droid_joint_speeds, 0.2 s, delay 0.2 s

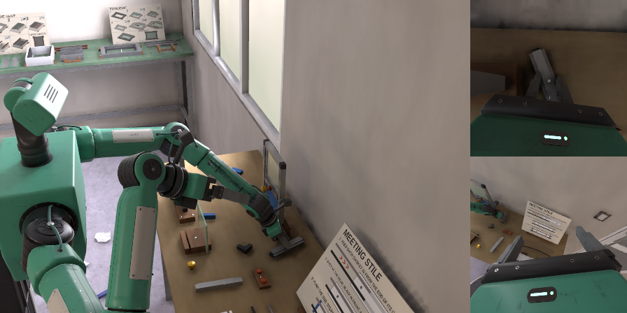R joints 75 73 -17 128 -95 94 11, 472 -369 635, 83 17 -54, 41 -84 36, 110. L joints 81 14 -124 56 72 -30 53, 822 133 35, 53 -9 -84, -18 -98 -1, 32. Torso joints 777. Base. Camera 259 -1249 1253, 22 84 -50, 97 -26 -1

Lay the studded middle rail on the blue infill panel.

[0.00, 0.00, 0.00, 0.00, 0.00, 0.00, 0.00, 0.00, 0.01, 0.00, 0.00, 0.02, -0.01, -0.01, 0.02, 1.00, 0.000, 0.000, 0.000, 0.00]
